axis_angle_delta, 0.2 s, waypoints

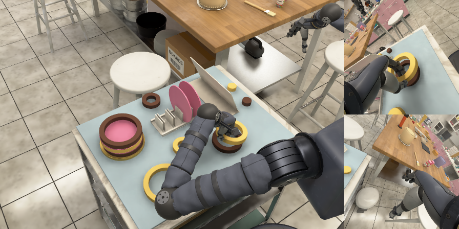R 660 -230 262, 0 0 -100, 100 0 0, 96, tips 15 -12 123, 21 106 124, 4 106 125, -13 107 122, -28 104 102. L 393 206 112, 0 -1 -100, -49 87 0, 14, tips 15 -32 124, 24 -61 125, 7 -62 125, -10 -42 56, -22 -41 51. Base. Camera -323 652 1128, 64 -21 -74, -31 -95 0

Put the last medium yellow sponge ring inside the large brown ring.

right position: -0.1 0.1 0.1; thumb: 0.0 0.0 0.0
left position: 2.2 9.8 2.0; rotation: 0.02 -0.02 1.00 12.2; gripper: 0.1; thumb: 0.1 -0.8 -0.2; index: -0.1 0.5 -0.2; middle: 0.0 0.4 -0.2; ring: 0.0 0.0 0.0; little: 0.1 0.1 0.1
base: 0.0 0.0 0.0
